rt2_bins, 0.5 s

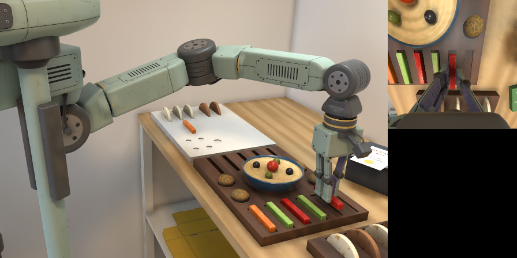R 535 -495 60, 0 0 -100, 85 -53 0, 13. Base. Camera -270 -729 517, 74 55 -38, 60 -80 2

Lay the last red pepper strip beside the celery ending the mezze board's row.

0 128 128 121 128 128 130 231 128 128 128
